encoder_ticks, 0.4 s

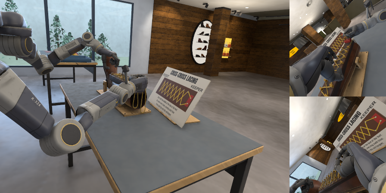R joints -4 45 -48 65 45 -1 81, 614 200 213, 10 99 13, 99 -11 1, 0, tips 18 39 106, 19 54 109, 6 45 62, -10 43 56, -22 41 51. L joints 77 67 -54 86 98 -76 -39, 513 375 217, 27 -21 -94, -74 58 -34, 22, tips 17 -21 106, 17 -72 108, 6 -44 75, -10 -40 66, -22 -39 59. Torso joints 519. Base. Camera 338 -706 391, 33 90 -29, 95 -32 8
2008,2557,1498,2789,2559,2041,2973,0,18,39,106,19,54,109,6,45,62,-10,43,56,-22,41,51,2924,2814,1432,3021,3162,1180,1604,22,17,-21,106,17,-72,108,6,-44,75,-10,-40,66,-22,-39,59,519,0,0,2048

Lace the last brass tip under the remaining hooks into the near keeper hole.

2008,2547,1502,2794,2563,2043,2977,0,21,62,89,24,31,90,6,45,62,-11,43,57,-21,41,51,2925,2814,1432,3021,3162,1180,1604,22,17,-21,106,16,-72,108,6,-44,75,-10,-40,66,-21,-39,59,519,0,0,2048
